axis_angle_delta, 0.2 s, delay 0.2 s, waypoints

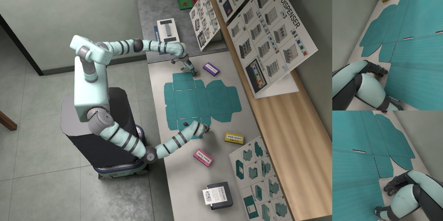R 614 -242 16, -11 -7 -99, 85 51 -13, 36, tips 13 18 104, 18 66 106, 3 66 106. L 622 230 18, -9 9 -99, -77 62 13, 81, tips 13 10 103, 18 -89 104, 3 -93 105. Base. Camera 359 -894 1526, 4 49 -87, 99 -15 -4

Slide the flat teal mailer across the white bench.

right position: -2.2 0.1 -0.5; rotation: -0.56 0.82 0.09 0.5; gripper: 3.2; thumb: 0.0 0.1 0.0; index: 0.1 -0.3 0.0; middle: 0.1 -0.3 0.0
left position: -2.6 0.2 -0.3; rotation: -0.09 0.86 0.50 1.0; middle: 0.1 0.5 0.1
base: -0.1 0.0 0.0
